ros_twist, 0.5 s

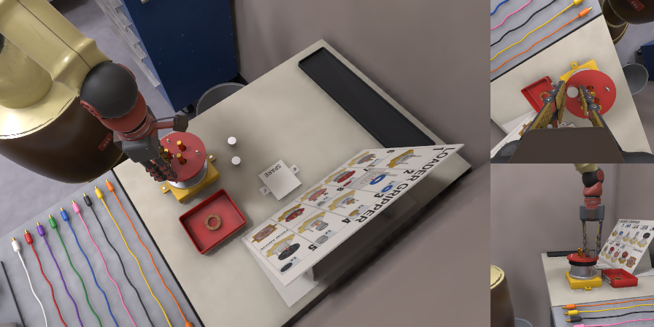R 526 -37 150, 1 0 -100, -61 80 -1, 29. Base. Camera 851 -189 784, -23 35 -91, 89 45 -5

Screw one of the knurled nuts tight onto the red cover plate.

twist: {linear: {x: 0.000, y: 0.001, z: 0.000}, angular: {x: -0.01, y: 0.02, z: 2.11}}
gripper: {position: 0.029}
cmd_vel: {linear: {x: 0.000, y: 0.000}, angular: {z: 0.000}}
